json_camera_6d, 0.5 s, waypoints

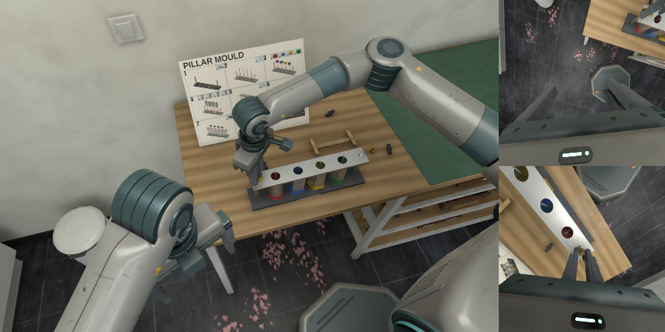R 19 34 897, 5 55 83, -50 74 -45, 16. L -93 189 562, 5 55 83, 79 -53 31, 128. Base. Camera 897, -5 -55 -83
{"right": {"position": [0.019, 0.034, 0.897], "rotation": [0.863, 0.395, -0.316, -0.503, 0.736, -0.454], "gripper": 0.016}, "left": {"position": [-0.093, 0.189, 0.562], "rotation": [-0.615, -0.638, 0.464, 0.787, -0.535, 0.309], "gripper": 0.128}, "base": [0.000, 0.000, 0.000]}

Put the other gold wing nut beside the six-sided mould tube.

{"right": {"position": [0.019, 0.035, 0.897], "rotation": [0.858, 0.400, -0.321, -0.510, 0.733, -0.450], "gripper": 0.036}, "left": {"position": [-0.093, 0.189, 0.562], "rotation": [-0.615, -0.637, 0.464, 0.787, -0.535, 0.308], "gripper": 0.128}, "base": [0.000, 0.000, 0.000]}
